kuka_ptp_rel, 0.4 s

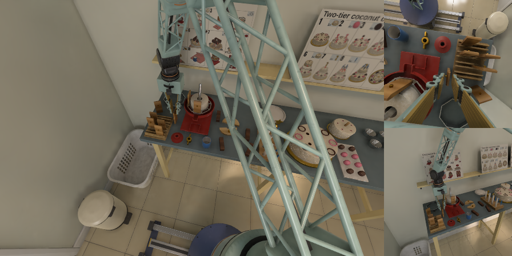R joints -36 50 98 0 31 35, 683 481 116, 0 0 -100, -1 100 0, 26. Torso joints 264. Base. Camera 51 227 844, 58 13 -81, 22 -97 0

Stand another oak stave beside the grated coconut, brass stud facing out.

PTP_REL {A1 0.02, A2 0.77, A3 -0.18, A4 0.02, A5 -0.39, A6 -0.04}
GRIP(0.0)
